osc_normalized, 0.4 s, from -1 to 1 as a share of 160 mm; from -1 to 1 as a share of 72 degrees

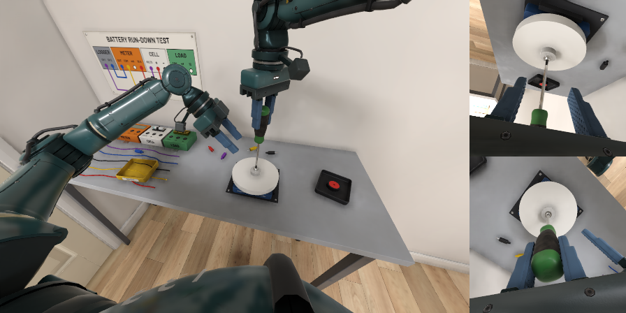R 477 43 1053, -1 0 -100, -80 60 0, 29. L 471 110 982, 6 -65 -76, 100 8 1, 56. Base. Camera 111 21 1243, 74 19 -65, 25 -97 0

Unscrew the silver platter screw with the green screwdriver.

[-0.010, -0.003, -0.016, 0.003, -0.002, 0.394, 1.00, 0.000, 0.000, 0.000, 0.000, 0.000, 0.000, -0.01, 0.000, 0.000, 0.000]
